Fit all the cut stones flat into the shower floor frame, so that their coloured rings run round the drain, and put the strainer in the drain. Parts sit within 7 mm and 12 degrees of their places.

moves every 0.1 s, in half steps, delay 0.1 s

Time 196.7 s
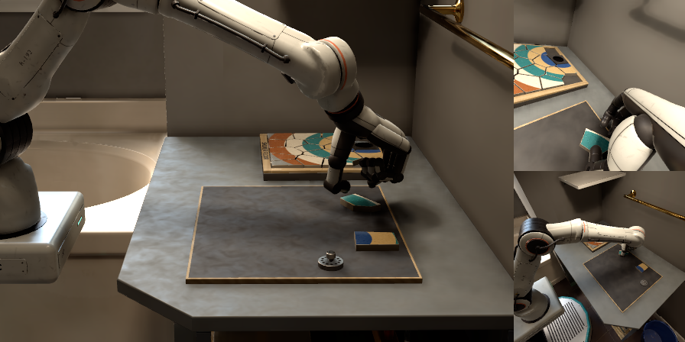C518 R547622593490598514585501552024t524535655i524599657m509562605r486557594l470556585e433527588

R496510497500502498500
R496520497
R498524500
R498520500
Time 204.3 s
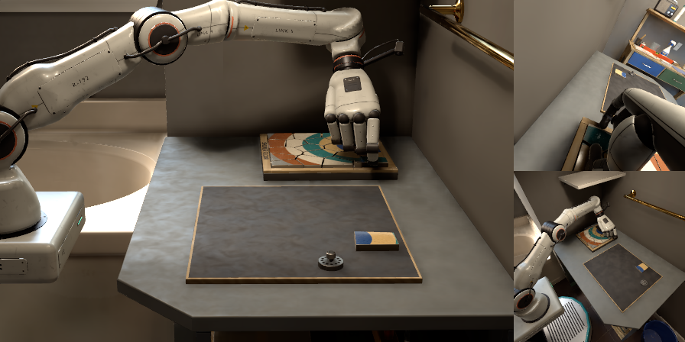C518 R560625644516599498492500400020t525537655i524594657m509564589r486561579l469560572e453558636

Ri500501500m500499504r500499502l500499502
Rt500501500m500498509r500500505l501497507
Rm500497511r500498505l500498505
Rm500499510r500497509l501498507
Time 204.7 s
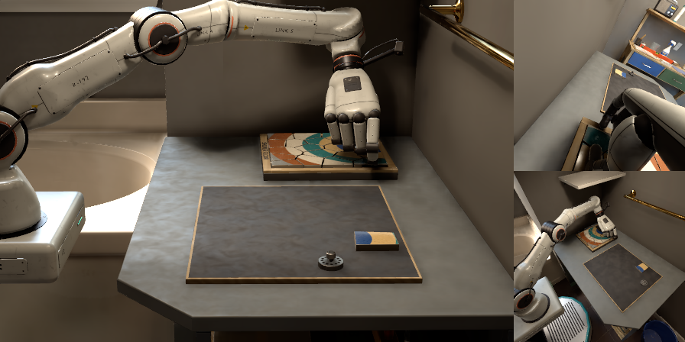C518 R560625644516599498492500400020t524537655i524595657m509562595r486561583l469557577e453558636

Rm500501507l500500504
Rm500501505r499501505
Rr500500503l501500502
hold
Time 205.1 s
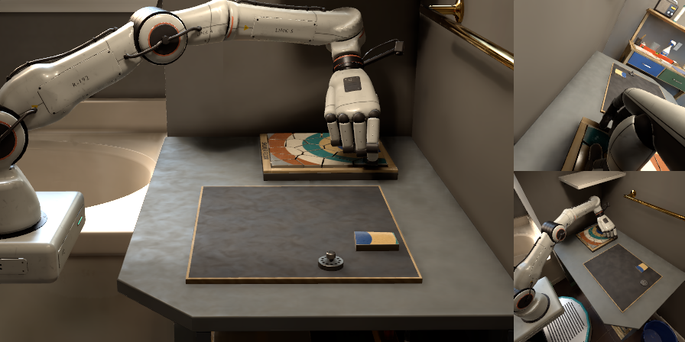C518 R560625644516599498492500400020t525537655i524595657m509562605r486559591l469557582e453558636

R496496499t499497499i499503499r500499502
R498490498t499494500i499506500l500499501
R497480493l500499501
R495464479t499497501l500499501
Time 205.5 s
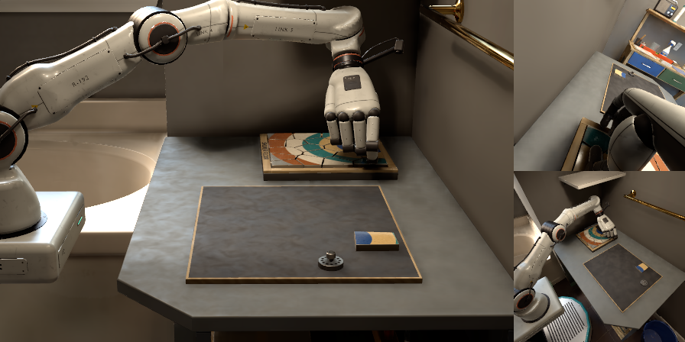C518 R560623643516599498492500400027t524532655i523601657m509562605r486557593l469556584e453557635

R494456461l501500501
R491470432500498500500
R487488405
R484496386
